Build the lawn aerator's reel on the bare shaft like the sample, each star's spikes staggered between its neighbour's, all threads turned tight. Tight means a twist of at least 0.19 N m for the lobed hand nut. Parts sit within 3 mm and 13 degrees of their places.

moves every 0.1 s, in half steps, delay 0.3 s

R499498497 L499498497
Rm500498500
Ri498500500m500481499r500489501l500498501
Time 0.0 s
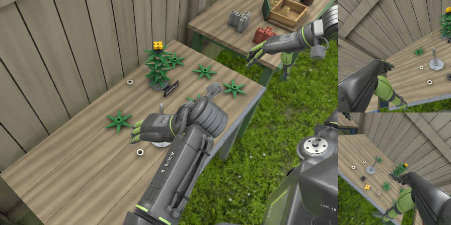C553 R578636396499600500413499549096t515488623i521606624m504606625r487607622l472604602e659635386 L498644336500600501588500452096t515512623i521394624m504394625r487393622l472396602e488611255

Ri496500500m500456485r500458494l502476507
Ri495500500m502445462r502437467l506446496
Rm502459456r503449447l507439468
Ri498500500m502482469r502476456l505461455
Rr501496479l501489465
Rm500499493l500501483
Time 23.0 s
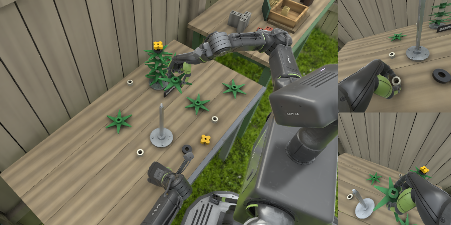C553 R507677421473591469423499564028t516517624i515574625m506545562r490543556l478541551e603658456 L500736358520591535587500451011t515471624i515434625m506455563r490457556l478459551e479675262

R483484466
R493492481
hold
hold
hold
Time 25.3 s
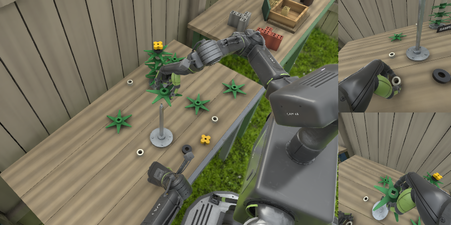C553 R499674404477592469422501563028t516517624i515574625m506545562r490543556l478541551e582658454 L500736358520591535587500451011t515471624i515434625m506455563r490457556l478459551e479675262

R501518494
R503520499e506504501
R503522499
R501522498
R501530498
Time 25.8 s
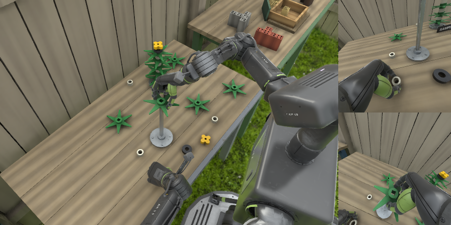C553 R497680399478593470423502563028t516517624i515574625m506545562r490543556l478541551e574660452 L500736358520591535587500451011t515471624i515434625m506455563r490457556l478459551e479675262

R501548498
R501566498
R501582498
R501588498
R501592498e516540496
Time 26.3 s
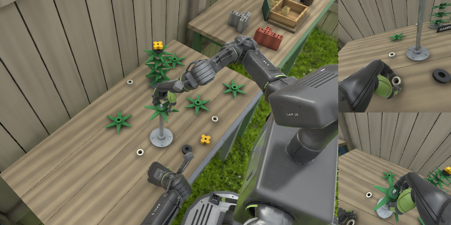C553 R497693399479593470423502563028t516517624i515574625m506545562r490543556l478541551e577666453 L500736358520591535587500451011t515471624i515434625m506455563r490457556l478459551e479675262

R503592499e516534496
R501588498
R501582498
R501566498
R501546498
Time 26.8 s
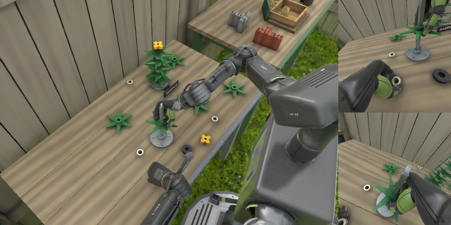C553 R497718399479593470422502563027t516517624i515573625m506545562r490543556l478541551e581676451 L500736358520591535587500451011t515471624i515434625m506455563r490457556l478459551e479675262

R501528498
R501518498t500508499i500494499
R501510498t500503500i500498500
R501504498t500499500i500501500
R501500498t500497500i500503500
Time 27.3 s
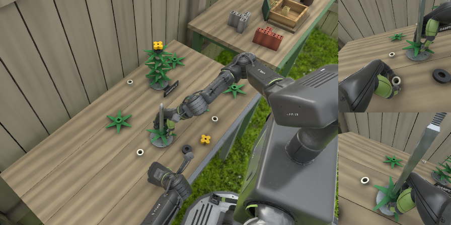C553 R497730399479593470422502563027t516517624i515573625m506545562r490543556l478541551e583682450 L500736358520591535587500451011t515471624i515434625m506455563r490457556l478459551e479675262

Rt500495500i500505500
Rt500493500i500509500m500499505r500500503l500500503
Rt500495500i500509500m500499506r500499503l500499503
Rt500498500i500505500m500500506r500498507l501498506
R503496499i500501500m500500506r500499503l501499504 L501496498
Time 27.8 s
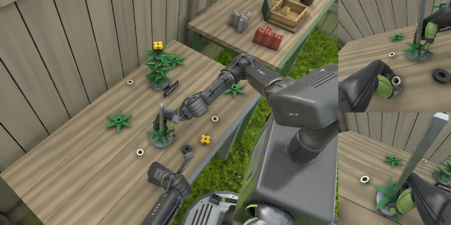C553 R497731399479593470422502563035t515512625i515579625m506544563r490542556l478541551e583683450 L500736358520591535587500451011t515471624i515434625m506455563r490457556l478459551e479675262

R503488499t500501500i500499500m500500505r500500502l500500503 L501488498
R503478502m500499504r500500502l500500502 L501478498
R512468512 L501464498
R525462529m500500501r500500502 L501450503
R542464554500502500500r500500502l501500501e565456523 L495434516e488456516
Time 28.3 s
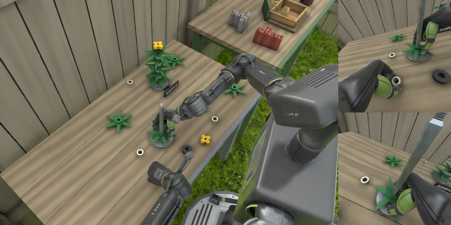C553 R497730399479593470422502563039t515510625i515584625m506544572r490541562l478540557e583683450 L500735358520591535587500451011t515471624i515434625m506455563r490457556l478459551e479675262

R554472573500504500500r500500502e589448523 L492422533e486444531
R555478587499508502500e598448515 L488412547e488440542
R551484594499510502500r500499501l500499501 L487408553e490438548
R550486596499512502500 L486406554
R551486597500512500500 L485404556
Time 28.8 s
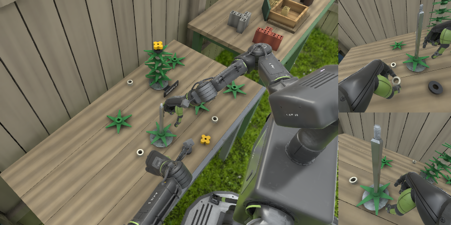C553 R506722412478593471424502565039t515510625i515584625m506544574r490541565l479540559e596673454 L498718362520591536587500451011t515471624i515434625m506455563r490457556l478459551e477665265

R550486596500512500500 L486406554e501440545
R546486598499512502500 L486404554e505440545
R538488600501512503500 L484406553e510442546
R531492603502512501500 L486412550
R521496604500512500500 L488424542
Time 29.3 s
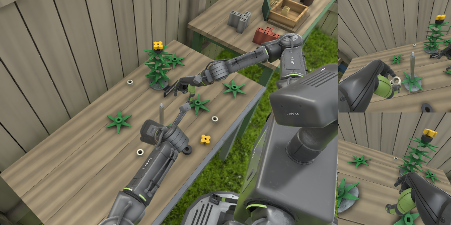C553 R521718442473592473432502574039t515510625i515584625m506544574r490540566l478539560e625658452 L494690379520591535587500451011t515471624i515434625m506455563r490457556l478459551e476645280

R513500606499512502500 L489440533
R501502606501512503500 L492458521
R492506605502512501500 L495474511
R484510603502512501500
R475512602501514503500 L501496498
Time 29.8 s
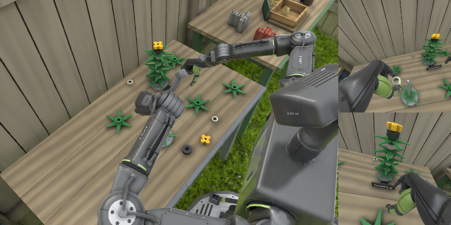C553 R526718471469592476441501581039t515510625i515584625m506544574r490540566l478539560e629656451 L491672390520591535587500451011t515471624i515434625m506455563r490457556l478459551e478636288

R468514602501512503500
R468514600502512501500
R466514599502512501500e420528512
R467516592502512501500e416526507
R471518578502510501500e417530501
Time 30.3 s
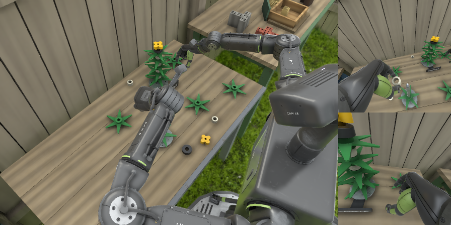C553 R520722497466591479449501586039t515510625i515584625m506544574r490540566l478539560e619662454 L491671391520591536587500451011t515471624i515434625m506455563r490457556l478459551e478636289

R479522558502508501500
R487522532
R494518513
hold
hold
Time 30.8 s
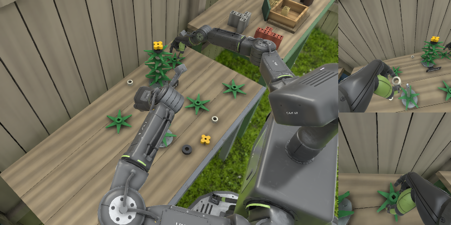C553 R512728519463591482457500590039t515510625i515584625m506544574r490540566l478539560e596671455 L491671391520591536587500451011t515471624i515434625m506455563r490457556l478459551e478635289

hold
R500498496 Lt500491498
hold
hold
hold
